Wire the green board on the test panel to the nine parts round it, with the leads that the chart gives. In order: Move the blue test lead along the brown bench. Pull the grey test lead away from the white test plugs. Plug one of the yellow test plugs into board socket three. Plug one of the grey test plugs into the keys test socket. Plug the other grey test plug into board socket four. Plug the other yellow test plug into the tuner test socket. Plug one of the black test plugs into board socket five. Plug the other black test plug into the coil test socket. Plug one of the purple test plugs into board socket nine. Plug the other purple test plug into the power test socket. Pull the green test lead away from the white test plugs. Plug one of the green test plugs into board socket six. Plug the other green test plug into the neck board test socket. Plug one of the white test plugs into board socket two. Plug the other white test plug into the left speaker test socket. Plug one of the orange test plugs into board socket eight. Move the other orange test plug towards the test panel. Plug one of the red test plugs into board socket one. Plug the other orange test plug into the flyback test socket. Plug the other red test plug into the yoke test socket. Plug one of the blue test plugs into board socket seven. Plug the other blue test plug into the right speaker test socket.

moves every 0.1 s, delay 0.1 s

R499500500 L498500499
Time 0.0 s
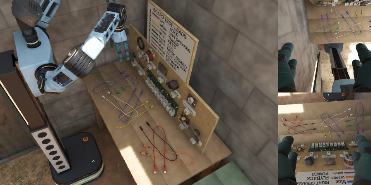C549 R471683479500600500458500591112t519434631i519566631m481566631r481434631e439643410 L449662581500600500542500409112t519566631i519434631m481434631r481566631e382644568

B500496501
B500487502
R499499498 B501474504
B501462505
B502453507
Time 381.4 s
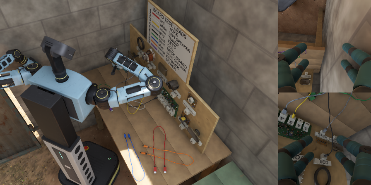C549 R470755528522586546409500543044t519470631i519530631m481530631r481470631e516723456 L316782551538588528442499581065t519540631i519459631m481459631r481542631e281725461

hold
Lr500500501
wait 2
Lr500499500 B498495493
B492485479
Lr500499499 B484473462
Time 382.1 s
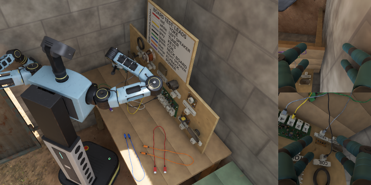C549 R470755527521587545409500542044t519470631i519530631m481530631r481470631e517723455 L316782551538588528443499582065t519540631i519459631m481459631r481542632e282725461

B477463448
B472456437
B469452431
B468451430
B470454434
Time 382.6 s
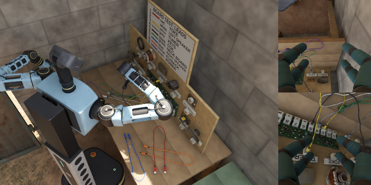C549 R496755490529587541419500559044t519470631i519530631m481530631r481470631e527723410 L350782543543588520459499591065t519540631i519459631m481459631r481541631e298725461

B474460441
B480468454
R498500502 B488479470
B495491487
hold
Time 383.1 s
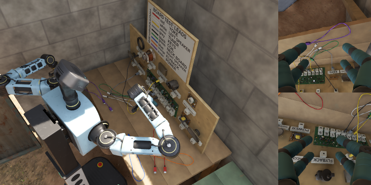C549 R513755448536586535432499573044t519470631i519530631m481530631r481470631e528723366 L379781528546588512477499597065t519540631i519459631m481459631r481541631e313725459

hold
hold
hold
hold
R505500496501499499500t500489500i500511500m500511500r500489500 L503498499500502500500t500490500i500511500m500511500r500489500
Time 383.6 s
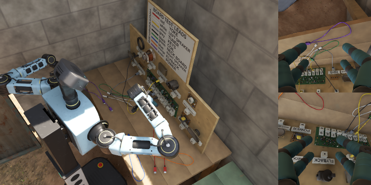C549 R512755449537587534432500574044t519470631i519530631m481530631r481470631e528723365 L379782530546588511478499598065t519540631i519459631m481459631r481541631e313725459

R510499495 L505498502500504501500t500496500i500506500m500506500r500494500
R522499491503498497500i500510500 L512496502500509501500t500496500i500504500m500504500r500496500
R534499486504497496500 L520494499500513502500t500495500i500505500m500505500r500495500
R547499476506496495500 L530492495500518502500t500495499i500507499m500507499r500493499
R556498467507495494500 L537490492500521503500t500496500i500504500m500504500r500496500
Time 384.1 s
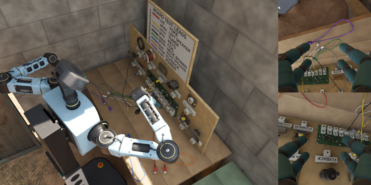C549 R518755447538585537431500572065t519460631i519540631m481540631r481460631e527725358 L382781530546589508485499599052t519534631i519466631m481466631r481534631e313725464

R559498457507494493500 L542489490500523503500t500495499i500507499m500507499r500493499
R557498450508494492500 L544489488500524503500t500499500i500500501m500500501r500500501
R549498445508494492500 L544489486500525503500i500499500m500499500
R541498443508494492500 L544489484500525503500t500502501
R531498447507494492500e443506449 L543489481501525503500i500499500r500501500
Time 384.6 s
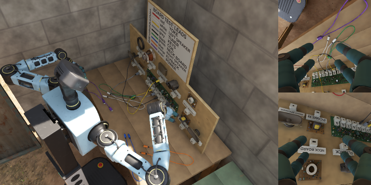C549 R540755432541578548425499566066t519459631i519541631m481541631r481459631e513730331 L398777526542591494515499599042t519529630i519471631m481471631r481529631e315725482

R522498454506495493500e450507462 L543489479501525502500
R516498466505497495500 L542490477501525502500
R512499476504498497500 L541490477501525502500
L541490479502524502500
R504500493 L541489482502524502500
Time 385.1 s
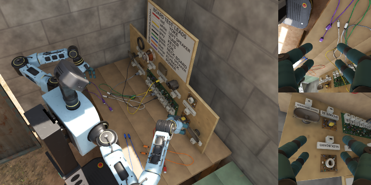C549 R549754415543570557421500561066t519459631i519541631m481541631r481459631e494732316 L415773518534593482548500588044t519530631i519470631m481470631r481530631e324727502

L541489484502524502500
L540489485502524502500
L536490486502523502500
L532492488502520501500
L524493490501515501500
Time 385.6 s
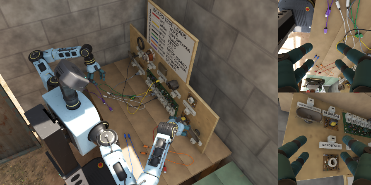C549 R550754414544569557421500561066t519459631i519541631m481541631r481459631e492732315 L430769511523594475573500568044t519530631i519470631m481470631r481530631e342731520

L516495493501511500500
L509497496
hold
R499499500 L501499499
hold
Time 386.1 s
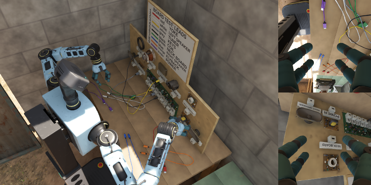C549 R550754414544569557421500561066t519459631i519541631m481541631r481459631e492732315 L437767509518595473583500556044t519530631i519470631m481470631r481530631e352732526

hold
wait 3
R498500500 L498500500
L498500501
hold
L498500500
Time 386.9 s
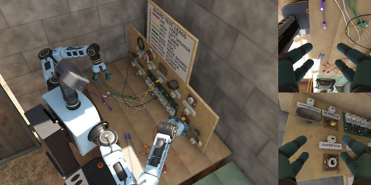C549 R550754414544569557421500561066t519459631i519541631m481541631r481459631e492732315 L437767509518595473583500556044t519530631i519470631m481470631r481530631e352732526

hold
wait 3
R499502499e501504500 L499503500e501501500
R499508499e501510500 L499509500e501507500
R499517499e501518500 L499517500e501516500
R499525500e500524500 L499525499e501524500
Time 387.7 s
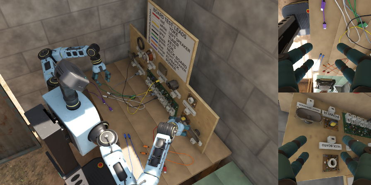C549 R550755414544569557421500561066t519459631i519541631m481541631r481459631e492733315 L437768509518595473583500556044t519530631i519470631m481470631r481530631e352733526

R499532500e500528500 L499532499e500528500
R499533500e499529500 L499533499e500530500
R499533499e499530500 L499533500e500530500
R499531499e500530500 L499531500e500530500
R499529499e500530500 L499530500e501530500
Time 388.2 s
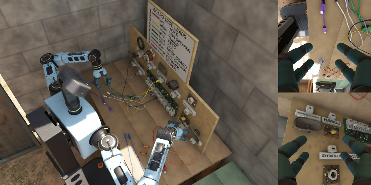C549 R550767414544569557421500561066t519459631i519541631m481541631r481459631e492743315 L437780509518595473583500556044t519530631i519470631m481470631r481530631e352743526

R499530500e500530500 L499530500e501530500
R499530500e501530500 L499530499e501530500
R499529500e501530500 L499529499e501530500
R499528500e501530500 L499529499e501530501
R499528499e501530500 L499529499e501530501
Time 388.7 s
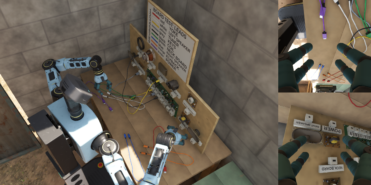C549 R550779414544569557421500561066t519459631i519541631m481541631r481459631e492755315 L437792509518595473583500556044t519530631i519470631m481470631r481530631e352755526

R499530499e500531500 L499530500e501531500
R499529499e501531500 L499529500e501531501
R499525500e502532501 L499525500e502530501
R499517500e502524501 L499517499e502522501
hold
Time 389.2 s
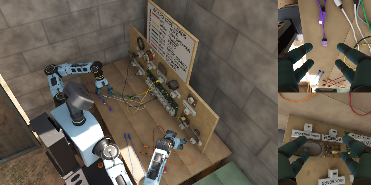C549 R550790414544569557421500561066t519459631i519541631m481541631r481459631e492767315 L437803509518595473583500556044t519530631i519470631m481470631r481530631e352767526

hold
hold
L499501500
hold
hold
hold
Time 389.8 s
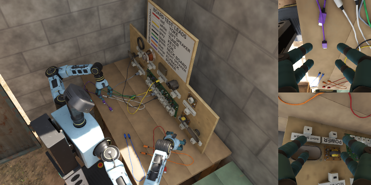C549 R550792414544569557421500561066t519459631i519541631m481541631r481459631e493770316 L437806509518595473583500556044t519530631i519470631m481470631r481530631e352770526

L499501500
L499503500
L499505501
L499505501500500501500
L499504501
hold
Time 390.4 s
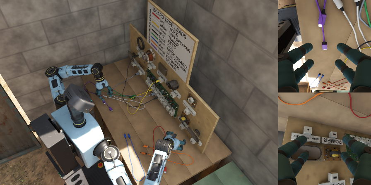C549 R550792414544569557421500561066t519459631i519541631m481541631r481459631e493770316 L437807509518595473583500556044t519530631i519470631m481470631r481530631e352770526

hold
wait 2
L500501499498500498500t500494500i500505500m500505500r500495500
L501503497496500497500
L502506495492499494500t500494500i500505500r500495500
L503509493489499492500t500495500i500505500m500505500r500495500
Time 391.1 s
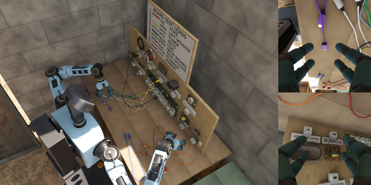C549 R550792414544569557421500561066t519459631i519541631m481541631r481459631e493770316 L437808509519594472583500556037t519526631i519473631m481473631r481527631e352770526

L505513490485498489500i500505500m500505500r500495500
L506515489482498487500t500497499i500503499m500503499r500497499
L507517488480498486500t500493498i500509498m500509498r500490498
L507518488480497485500t499500500i500501500m500501500r500499500
L507518487480497485500t500501501m500500501
